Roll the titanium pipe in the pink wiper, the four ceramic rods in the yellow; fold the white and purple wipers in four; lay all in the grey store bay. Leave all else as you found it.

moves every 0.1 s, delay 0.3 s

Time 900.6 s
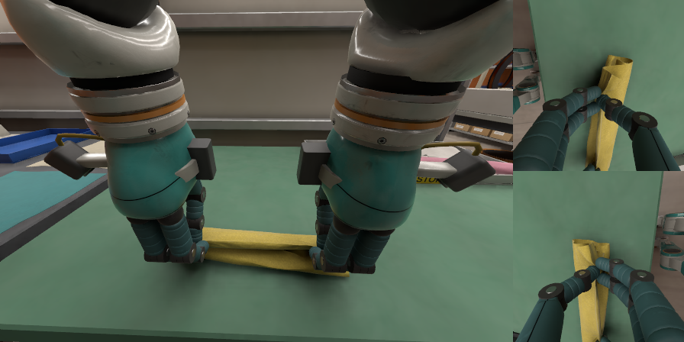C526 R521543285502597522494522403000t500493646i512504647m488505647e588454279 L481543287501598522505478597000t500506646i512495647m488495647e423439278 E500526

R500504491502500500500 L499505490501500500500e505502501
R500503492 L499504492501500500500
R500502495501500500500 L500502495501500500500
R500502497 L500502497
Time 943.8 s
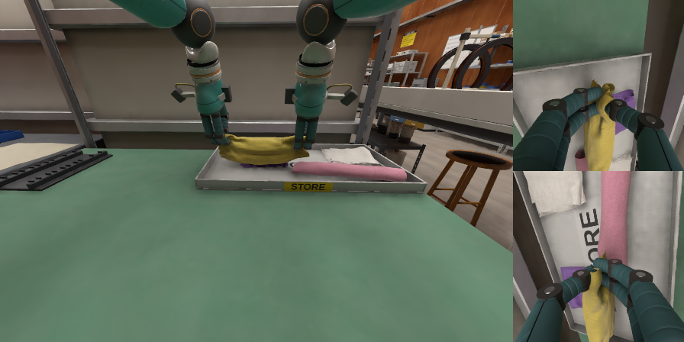C526 R529531357507592538484539409000t500491646i512502646m488504648e578456286 L479531365507592538516461591000t500511645i512497646m488498647e432453287 E500526

hold
hold
hold
hold
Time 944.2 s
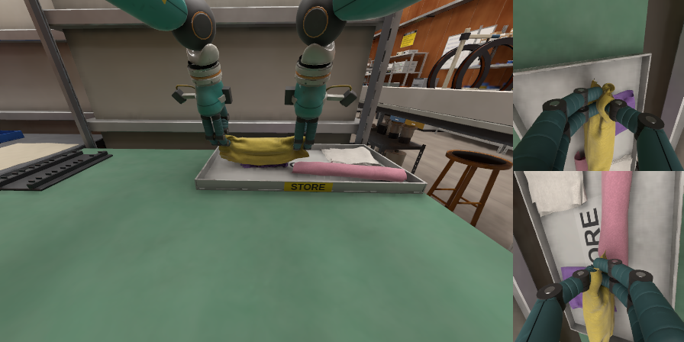C526 R529531357507592539484539409000t500491646i512502646m488504648e578456286 L479531365507592538517461591000t500511645i512497646m488498647e432453287 E500526

L500499500
L501498500
hold
hold
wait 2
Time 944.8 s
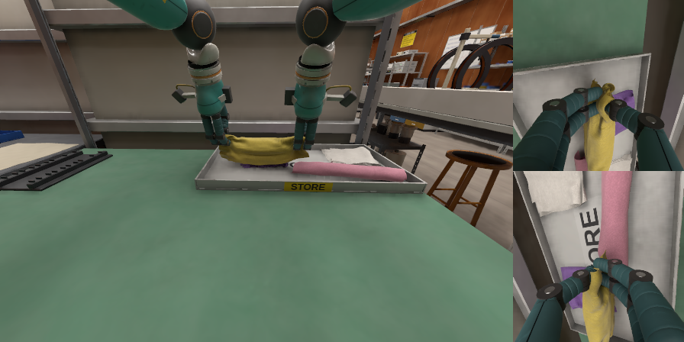C526 R529531357507592539484539409000t500491646i512502646m488504648e578456286 L479531365507592538517461591000t500511645i512497646m488498647e432453287 E500526

hold
R500501500 L500501500
R500502499 L500502500
R500504499 L500504499
R501504499499500500500 L499505498
R500505498 L499505498499500500500
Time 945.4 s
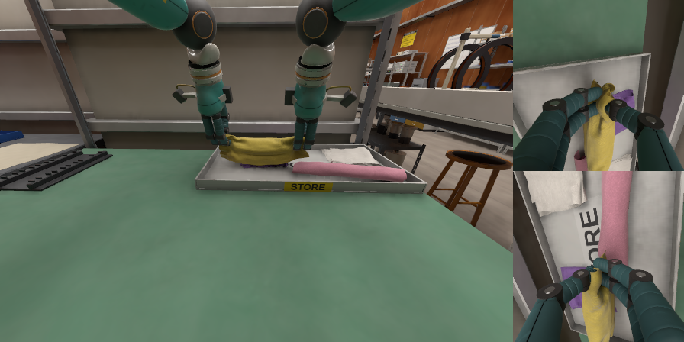C526 R529531357507592539484539409000t500491646i512502646m488504648e578456286 L479531365507592538517461591000t500511645i512497646m488498647e432453287 E500526

R500505498499500500500 L500504498
R500505497499500500500 L501504497499500500500
R500503496499501500500 L500504496498500500500
R500503496498500501500 L499504496498500500500
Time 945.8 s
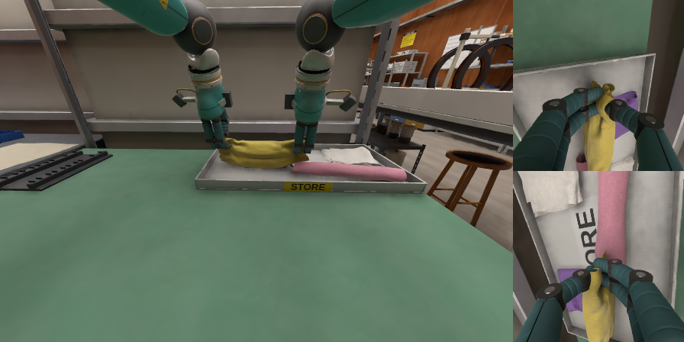C526 R529533356507592538484538409000t500491646i512502646m488504648e578457286 L479533364507592538517462591000t500511645i512497646m488498647e432454288 E500526

R500503496498500501500 L500503496498500501500
R500502496498500500500 L500503495
R500502495498500500500 L500502495499500500500
R500502495 L499502496498500500500
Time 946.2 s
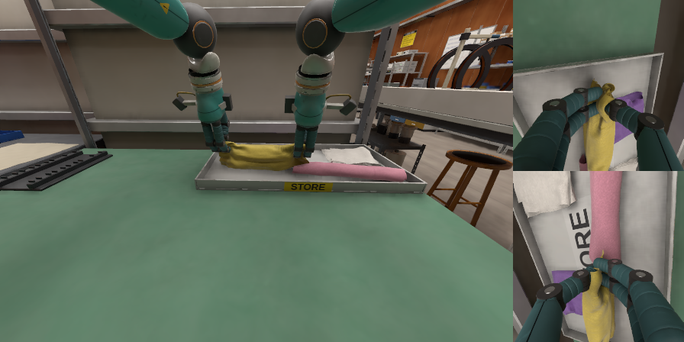C526 R529535355506593535484536408000t500491646i512502646m488504648e578458286 L479535363507593535517464592000t500511645i512497646m488498647e432455288 E500526

R500503495499500501500 L500502495
R500503495498500501500 L501502495498500500500
R500503496498500500500 L500502496498500500500
R500502496498500500500 L500503495498500501500
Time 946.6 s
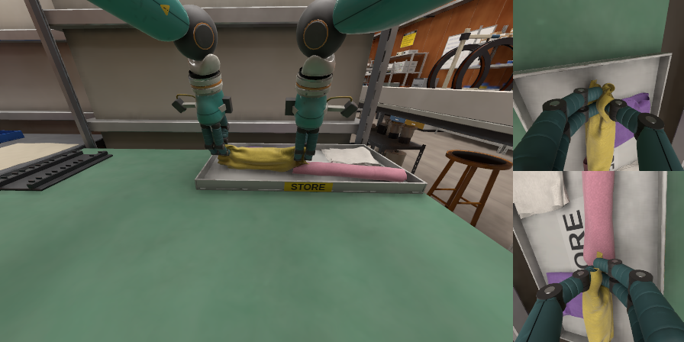C526 R529536353506594533483533407000t500491646i512502646m488504648e579459286 L479537360506594533517467593000t500511645i512497646m488498647e432455288 E500526

R500503496498500500500 L500503495498500501500
R501503496498500500500 L500503496498500500500
R501503495498500501500 L500503496498499500500
R500502496498500501500 L500503495498499500500
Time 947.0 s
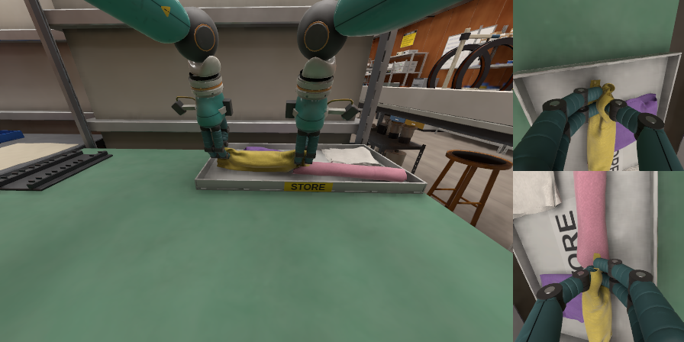C526 R529537351505595530483531406000t500491646i512502646m488504648e579459286 L479538358505595530517470594000t500511645i512497646m488498647e432456288 E500526

R500502496498500500500 L500502495498500500500
R500503496498499500500 L500502496498500501500
R500503496498499501500 L500503496498500501500
R500503496498500501500 L500503495498500500500
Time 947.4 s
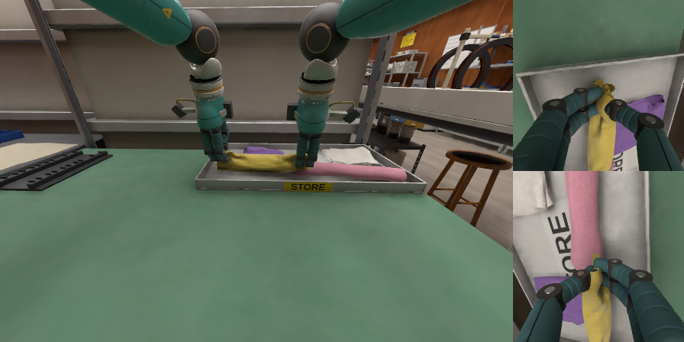C526 R529539349505596527483528405000t500491646i512502646m488504648e580460286 L479539356505596527516472595000t500511645i512497646m488498647e432456288 E500526

R500503496498500500500 L500503495498500500500
R500503496498500500500 L500503496498499500500
R500503496498500500500 L500503496498499500500
R500503496498500500500 L500503496498500500500
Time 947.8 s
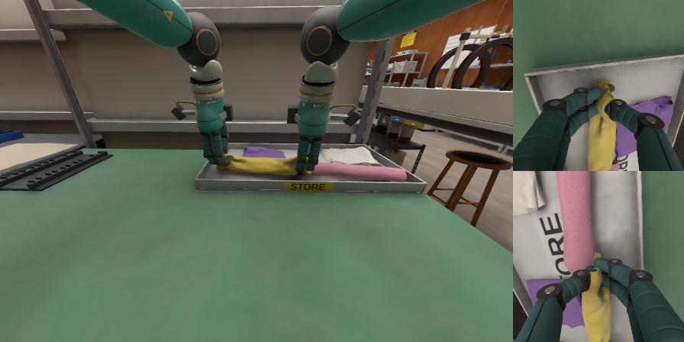C526 R529541347504597524484524404000t500491646i512502646m488504648e580461286 L479541354504597524517476596000t500511645i512497646m488498647e432457288 E500526

R500502497498499501500 L500502496498500501500
R500501498 L500502497
hold
hold
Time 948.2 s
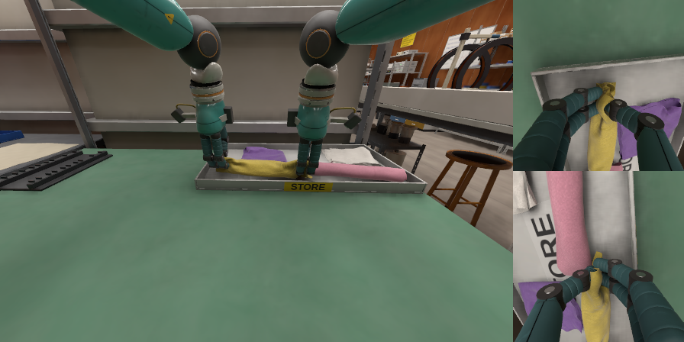C526 R529542345504598521484522404000t500491646i512502646m488504648e580462286 L479542353504598521516478596000t500511645i512497646m488498647e432457288 E500526

R500500500
hold
hold
hold
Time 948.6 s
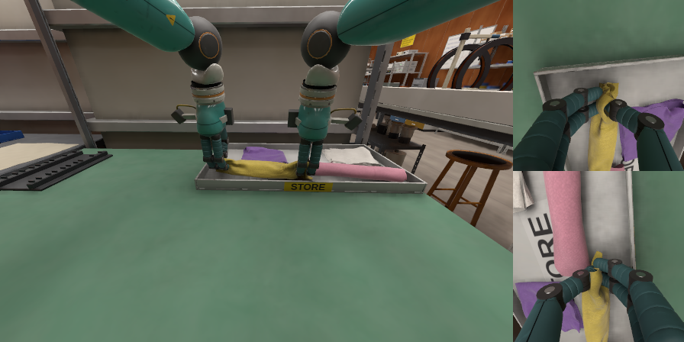C526 R529542345503598521485521403000t500491646i512502646m488504648e581462286 L479542352503598521516479596000t500511645i512497646m488498647e433458288 E500526

hold
hold
hold
hold
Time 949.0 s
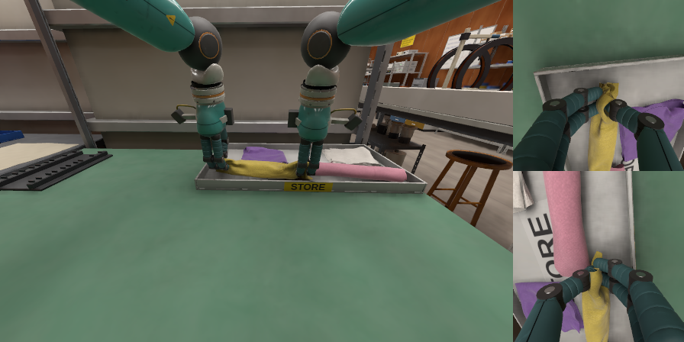C526 R529542345503598521485521403000t500491646i512502646m488504648e581462286 L479542352503598521516479596000t500511645i512497646m488498647e433458288 E500526

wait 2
R500500499499500500500 L500501499
R500501499 L500502499499500500500
R500502499499500500500 L500503498
R500503499 L500503498499499500500
R499502499499500500500 L500503498499499500500
R499502499499499500500 L501503498499500500500
R500501499 L501502498499500500500
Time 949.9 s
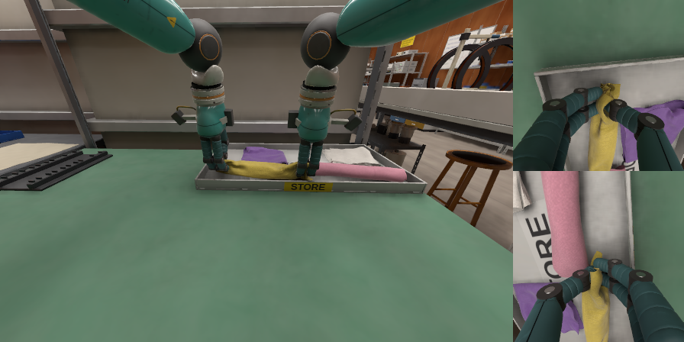C526 R529543345503598519484520403000t500491646i512502646m488504648e581463286 L479543352503598520516480597000t500511645i512497646m488498647e433458288 E500526

R500501499
hold
hold
hold
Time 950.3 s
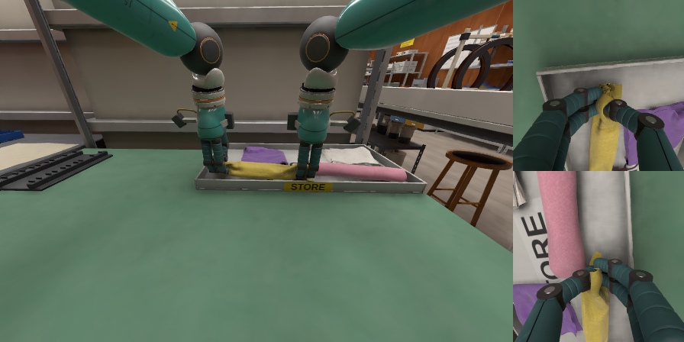C526 R529543344503598518485519403000t500491646i512502646m488504648e580463286 L479544351503598518515481597000t500511645i512497646m488498647e433459288 E500526

hold
Rt500521488i500487493m500482490 Lt500481490i500513493m500515492
R500499500t500508494i500500497m500496495 Lt500495496i500499498m500500497
Rt500492498i500515500m500512498 L500499501t500510500i500483501m500482500
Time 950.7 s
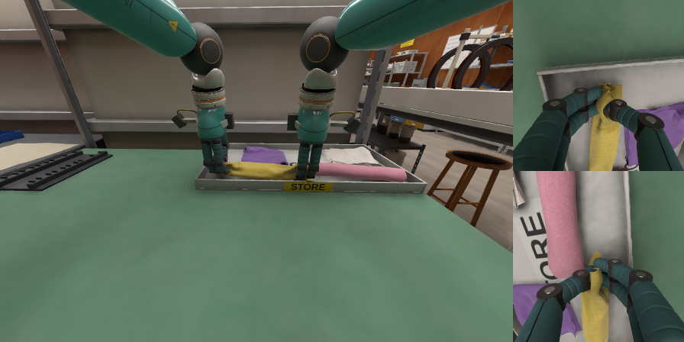C526 R529544344503598518485519403000t500491646i512502646m488504648e580463286 L479544351503598518515482597000t500511645i512497646m488498647e433459288 E500526

R500498501t500486500i500520501m500517499 Lt500516501i500477501m500478500
Rt500483501i500521502m500518500 Lt500518502i500477502m500477501
Rt500490501i500512501m500511501 Lt500510501i500488500m500487500
R500500499499500500500i500510501 L500499500i500496500m500495500
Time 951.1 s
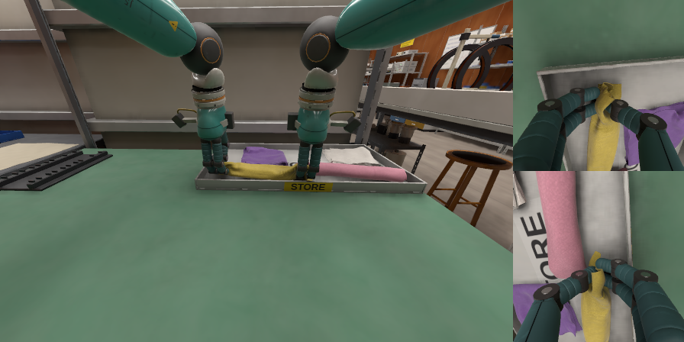C526 R529543344503598518485519403002t500489644i512508645m488509646e580463286 L479544351503598518515482597007t500514644i512490646m488490646e433459288 E500526

Rt500500501i500508501
R500501499t500501500i500507501 L500499501
R500500500t500501500 L500499501
Ri500507502m500502501
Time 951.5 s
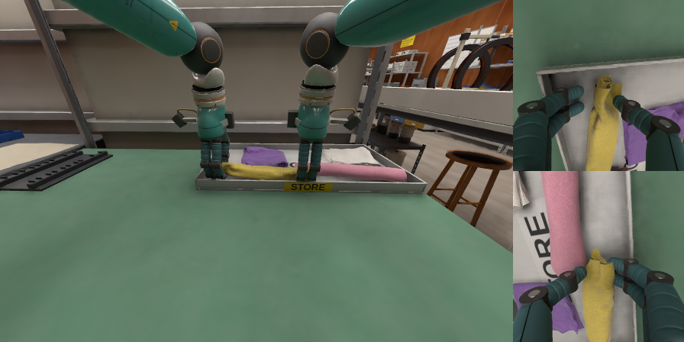C526 R529542345503598518485518403028t500476645i512521646m488521646e580463286 L479544351503598518515482597037t500528646i512474647m488474646e433459288 E500526

R500500499m500501500 L500498500
R500500499m500499500
R500500500
R500500500
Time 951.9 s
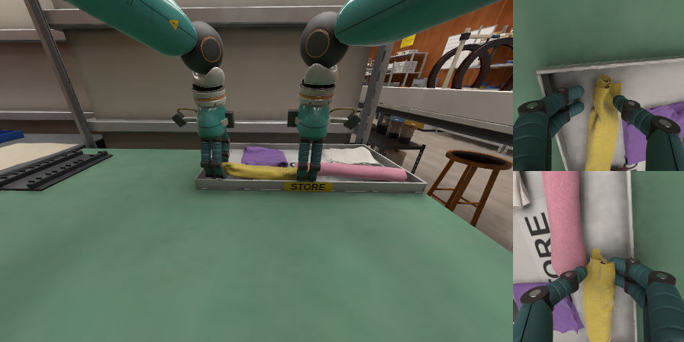C526 R529542345503598518485518403029t500477645i512522646m488523647e580463286 L479544351503598518515482597037t500528646i512474647m488474646e434459288 E500526

Ri500504501
hold
Ri500503501
hold
Ri500502500
L500499500
R501498500i500502500 L500497500
R501494500e500493500 L500494500
R500490500i500501500 L500491500
